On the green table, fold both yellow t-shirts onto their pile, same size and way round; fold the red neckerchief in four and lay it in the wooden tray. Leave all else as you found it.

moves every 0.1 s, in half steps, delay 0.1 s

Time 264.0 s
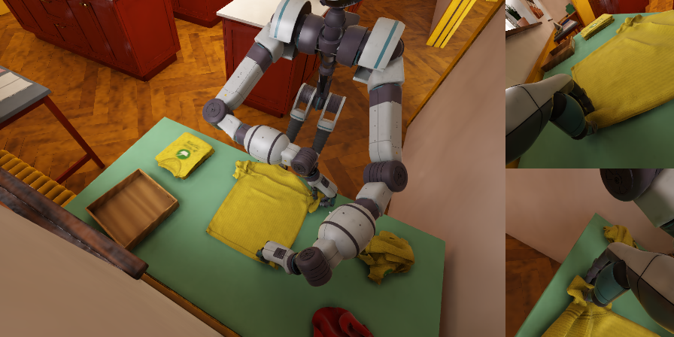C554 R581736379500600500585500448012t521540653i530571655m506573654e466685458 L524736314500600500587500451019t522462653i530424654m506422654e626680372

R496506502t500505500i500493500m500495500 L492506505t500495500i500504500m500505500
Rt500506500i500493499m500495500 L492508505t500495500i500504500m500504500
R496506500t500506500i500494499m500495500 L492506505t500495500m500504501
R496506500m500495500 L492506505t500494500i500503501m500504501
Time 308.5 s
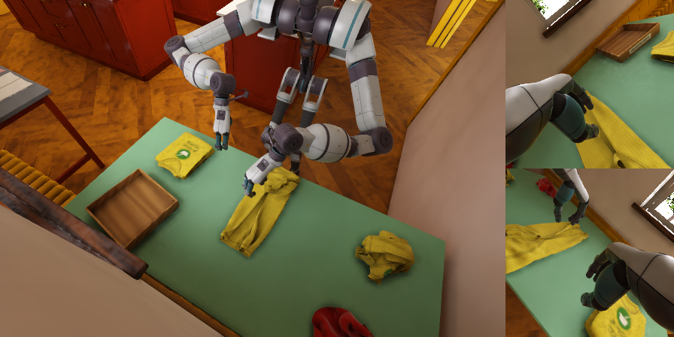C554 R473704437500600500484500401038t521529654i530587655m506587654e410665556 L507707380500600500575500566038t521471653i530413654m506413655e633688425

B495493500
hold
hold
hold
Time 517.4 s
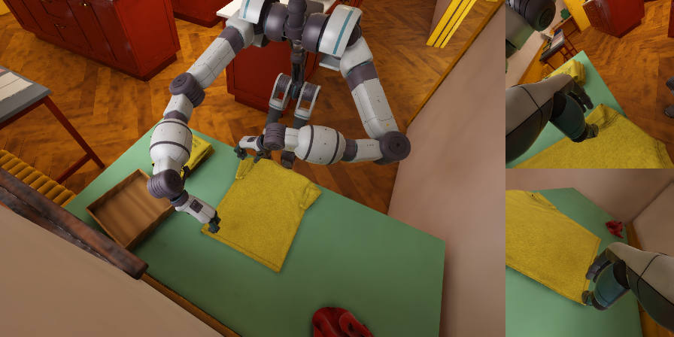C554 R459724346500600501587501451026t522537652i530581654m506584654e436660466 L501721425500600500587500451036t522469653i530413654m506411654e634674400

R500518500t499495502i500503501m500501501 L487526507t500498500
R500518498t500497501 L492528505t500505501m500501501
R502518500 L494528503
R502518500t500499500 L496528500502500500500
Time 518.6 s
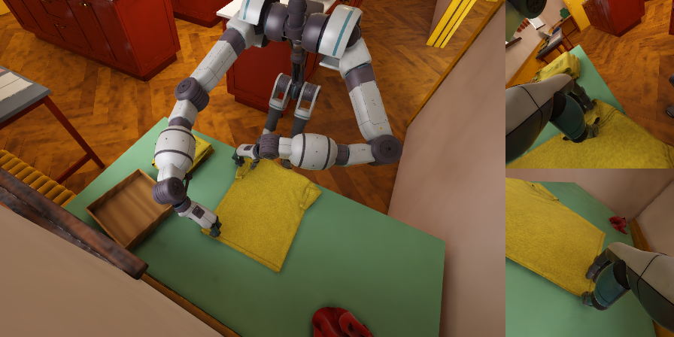C554 R460734346500600501587501451033t521532653i530584655m506585655e439664465 L499735426500600501587500451036t522470653i530414655m506413655e632680403

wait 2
R500504500 Lm500500499
R500506500
R500506500
R500506500
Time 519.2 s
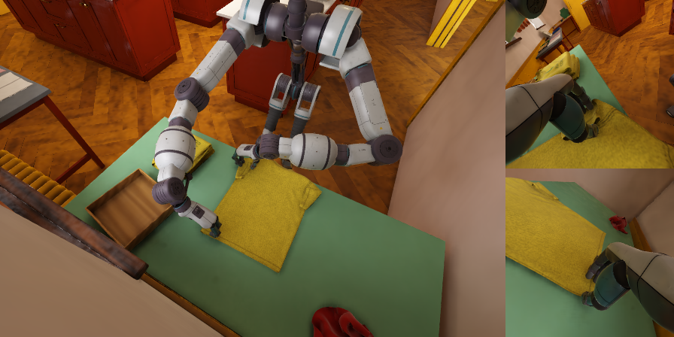C554 R460735346500600501587501451033t521532653i530584655m506585655e440665464 L499735426500600501587500451036t522470653i530414655m506414654e632680403

R500506500 Lm500500501
R500506500
R500506500
R500506500
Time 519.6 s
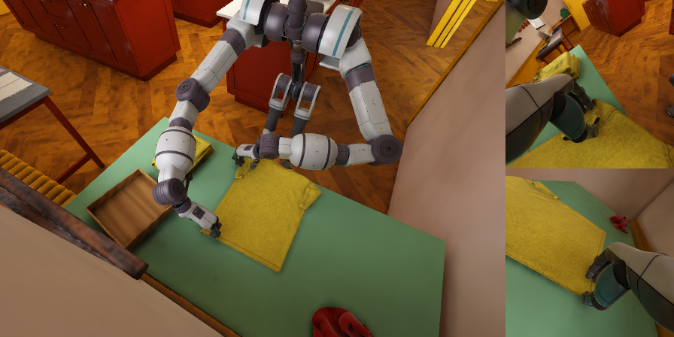C554 R459736346500600501587501451033t521532653i530584655m506585655e440665464 L499735426500600501587500451036t522470653i530414655m506414655e632680403

R500506500
R500506500
hold
Ri500501500
hold
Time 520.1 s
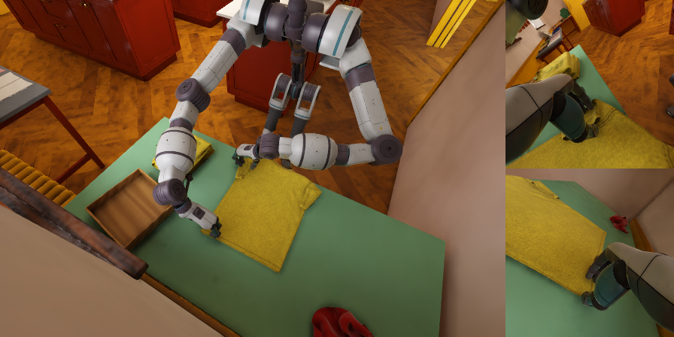C554 R460736346500600500587500451032t521532653i530584655m506584654e440665464 L499735426500600501587500451036t522470653i530414655m506414655e632680403

hold
R500506500t500504500i500496500m500497500
R502506500t500505500i500495500m500495500
R504506498t500505500
R504506498t500505500i500495500m500495500 Lm500500499
R504506498t500504500i500495500m500495500
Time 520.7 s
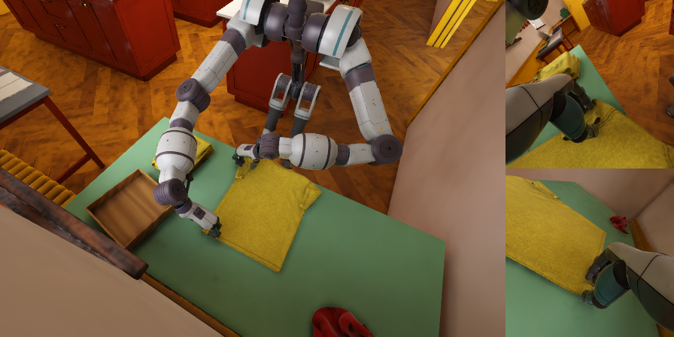C554 R461737345500600500587500451023t522536653i530579654m506579654e441666464 L499735426500600501587500451036t522470653i530414655m506414655e632680403

R502506498t500504500i500496500m500496500
R502506498t500504500i500495500m500495500
R502506498t500504500i500495500m500496500 Lm500500501
R504506498t500505500i500495500m500496500
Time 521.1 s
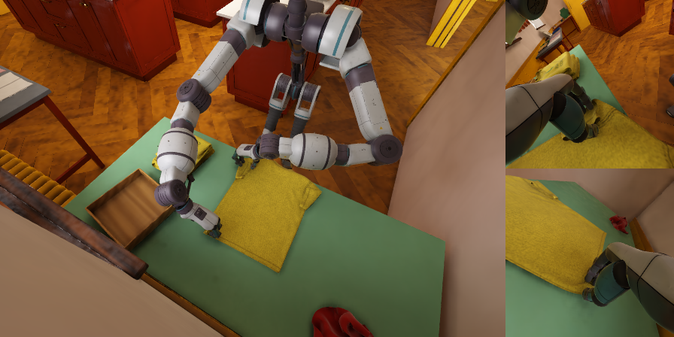C554 R462736345500600500587500451013t522541653i530574655m506574654e442665463 L499735426500600501587500451036t522470653i530414655m506414654e632680403

R504506498t500505500i500495500m500495500
R502506498t499505500i500495500
R502508498t500505500i500495500m500496500
R502506498t500506500i500494500m500495500
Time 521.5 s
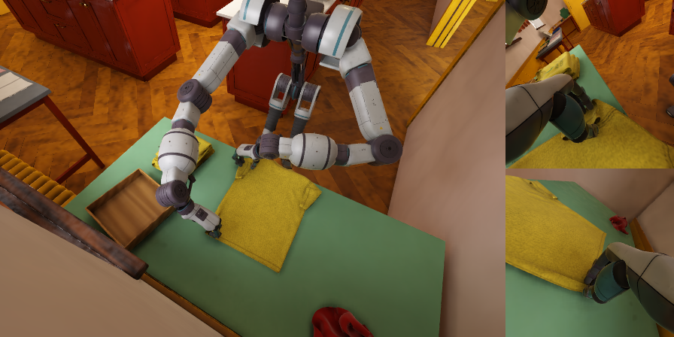C554 R463736344500600500587500451003t521546654i530568655m506569654e443665463 L499735426500600501587500451036t522470653i530414655m506414655e632680403

Rt500506499i500494499m500495500
Rt500508499i500494499m500495500
Rt500503499i500497499m500495500
Rt501512497i500493498m500498499
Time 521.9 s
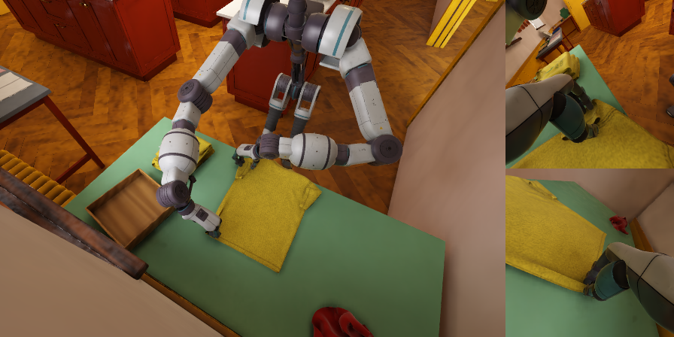C554 R463736344500600500587500451000t521546655i530565656m506565655e443665462 L499735426500600501587500451036t522470653i530414655m506414655e632680403

Rt502520493i499488495m500495497
Rt503526491i499484494m501494496
hold
hold
hold
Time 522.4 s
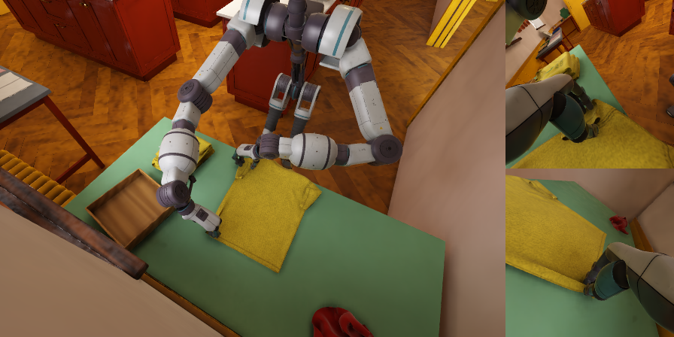C554 R463736344500600500587500451000t521547654i530565656m506563654e443665462 L499735426500600501587500451036t522470653i530414655m506414655e632680403

L498500500t500497500i500503500m500504500
L494500501t500495500i500505500m500505500
L492500503i500505500m500506500
L494502503t500496500i500505500m500506500
L494502503t500496500i500505500m500506500
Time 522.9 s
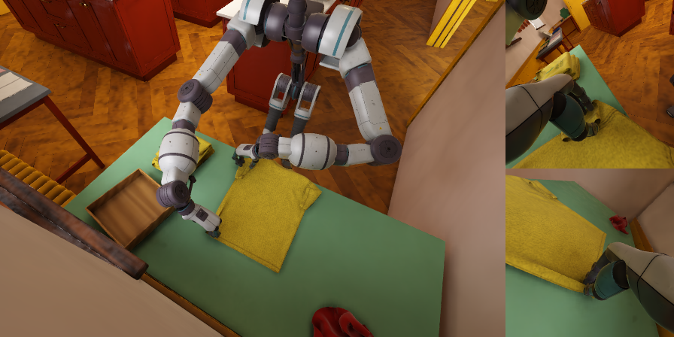C554 R463736344500600500587500451000t521547654i530565656m506563654e443665462 L498735427500600501587500451026t522466653i530419655m506419655e631680402

L494500503i500505500m500506500
L494500503t499496500i500505500m500506500
L494500503t499496500i500505500m500506500
L492502503t500496500i500505500m500506500
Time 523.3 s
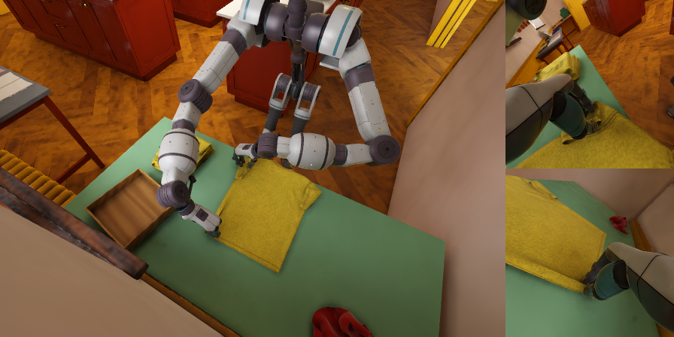C554 R463736344500600500587500451000t521547654i531565656m506563654e443665462 L497735427500600501587500451016t521462653i530425655m506427655e630681402

L492500503t500496500i500505500m500506500
L494500503t500495500i500506500m500506499
L494500503t500495500i500506500m500506499
Lt500495500i500506500m500506500
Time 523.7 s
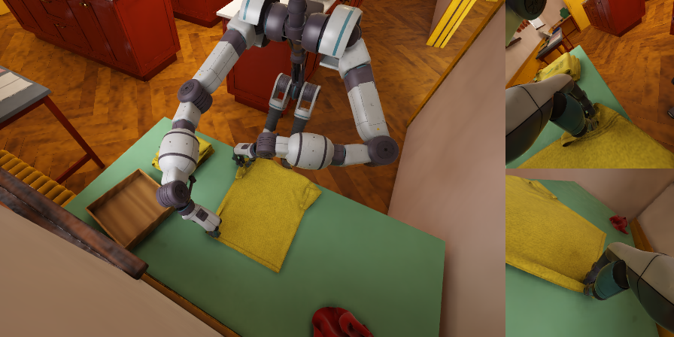C554 R463736344500600500587500451000t521547654i531565656m506563654e443665462 L496735428500600501587500451004t521457653i530431655m506434655e629681402

Lt500495500i500506500m500505500
Lt500494500i500506499
Lt500493500
Lt500496499i500503499
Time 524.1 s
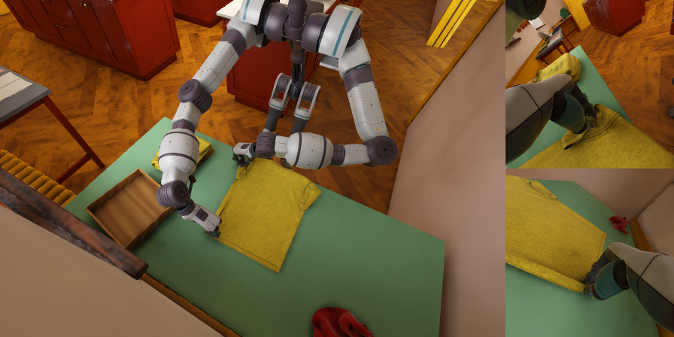C554 R463736344500600500587500451000t521547654i531565656m506563654e443665462 L495735428500600501587500451000t521454654i530436655m506439655e629681402

Lt501489496i500509497m500503498
Lt502482493i499513495m500505497
Lt502476492i499516494m501507497
hold
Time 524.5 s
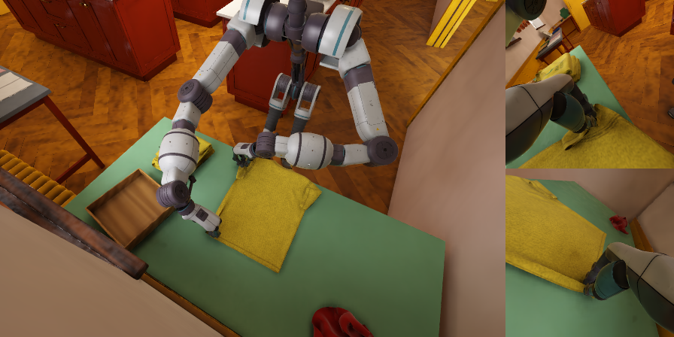C554 R463736344500600500587500451000t521547654i531565656m506563654e443665462 L495735428500600501587500451000t521454654i530437655m506440654e629681402

hold
hold
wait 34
R500504502 L500492500
R500500502 L500480498
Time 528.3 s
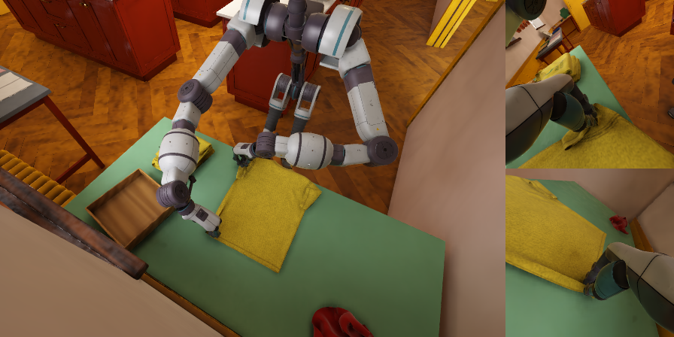C554 R463736344500600500587500451000t521547654i531565656m506563654e443665462 L495735428500600501587500451000t520452654i531438655m506440655e629681402

R500494502 L500464496498500500500
R500490500 L502456496
R500486500 L502452498t503478492m500507496
R500486500 L504454496
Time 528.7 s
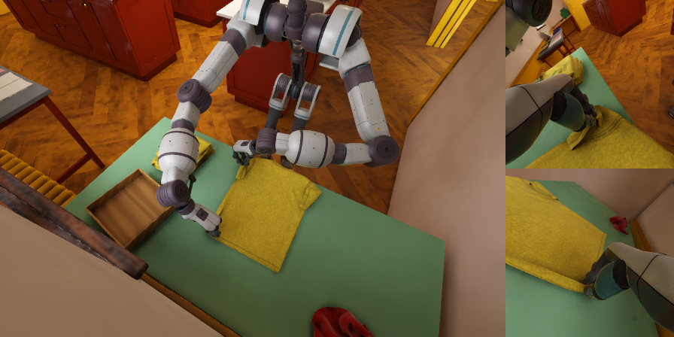C554 R463735344500600501587501451000t521548654i531565656m506563654e442665463 L495728427500600500587500451000t520452654i531438655m506439655e629678400

R500486500 L503454492
R502486498 L507456489
R504486498 L511456487
R508486495 L519458484e517470490
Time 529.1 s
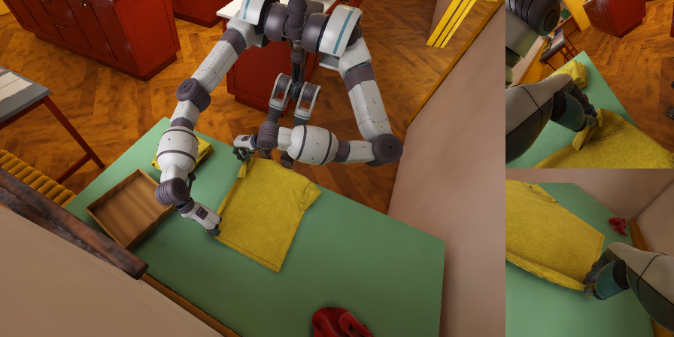C554 R463732344500600501587501451000t521548654i531565656m506563654e441664463 L496718426500600500587500451000t520451654i531438655m506440655e630674399

R510486495 L524460480
R511488493 L526462476
R511490493 L528470475
R511490493 L530478475
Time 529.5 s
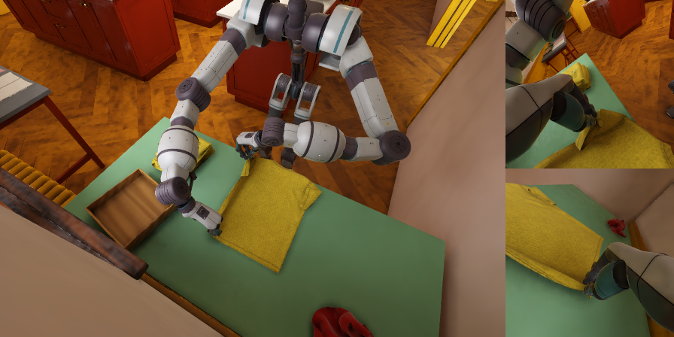C554 R465729343500600501587501451000t521548654i531565656m506563654e442663462 L501710421500600500587500451000t520451654i531438655m506440655e635668398

R515488493 L534484475
R517488490 L538484473
R519490490 L540488472
R517494490 L542492470
